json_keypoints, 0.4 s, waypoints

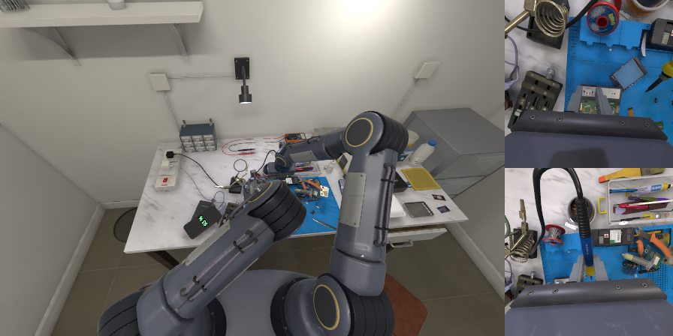R 572 -181 121, 28 1 -96, -2 -100 -1, 16. L 490 -73 49, 26 0 -97, 0 -100 0, 24. Base. Head -6 50. Camera 50 -10 828, 64 -7 -77, -10 -99 0
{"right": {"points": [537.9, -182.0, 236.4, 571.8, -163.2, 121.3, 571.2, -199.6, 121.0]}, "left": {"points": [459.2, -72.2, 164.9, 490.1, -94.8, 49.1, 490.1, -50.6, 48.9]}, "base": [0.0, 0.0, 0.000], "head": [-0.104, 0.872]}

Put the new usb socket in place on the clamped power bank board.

{"right": {"points": [537.8, -182.3, 236.6, 571.7, -171.6, 121.6, 571.3, -191.6, 121.4]}, "left": {"points": [454.7, -70.4, 155.5, 487.9, -94.1, 40.5, 487.9, -49.9, 39.9]}, "base": [-0.2, 0.0, 0.000], "head": [-0.106, 0.870]}
